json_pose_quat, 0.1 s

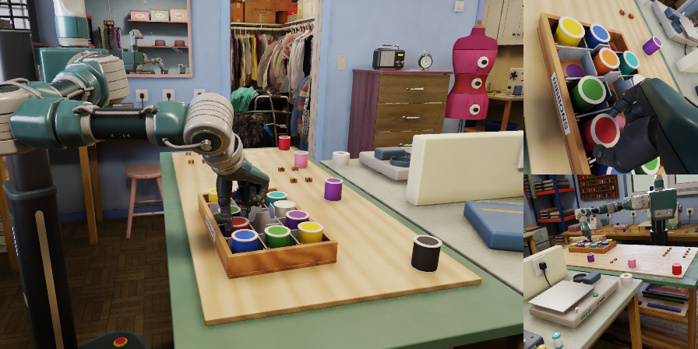R 134 -582 74, 0 0 -100, 93 38 0, 26, tips 15 19 124, 15 74 125, 6 45 62, -10 43 56, -22 41 51. Base. Camera -282 -1132 369, 63 72 -29, 76 -65 1
{"arm": {"position": [0.134, -0.582, 0.074], "rotation": [0.001, 0.558, 0.830, 0.002], "gripper": 0.026, "thumb": [0.015, 0.019, 0.124], "index": [0.015, 0.074, 0.125], "middle": [0.006, 0.045, 0.062], "ring": [-0.010, 0.043, 0.056], "little": [-0.022, 0.041, 0.051]}, "base": [0.000, 0.000, 0.000]}

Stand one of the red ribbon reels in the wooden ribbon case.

{"arm": {"position": [0.133, -0.581, 0.075], "rotation": [0.000, 0.557, 0.830, 0.001], "gripper": 0.030, "thumb": [0.015, 0.016, 0.124], "index": [0.014, 0.078, 0.125], "middle": [0.007, 0.044, 0.063], "ring": [-0.010, 0.042, 0.056], "little": [-0.021, 0.041, 0.052]}}
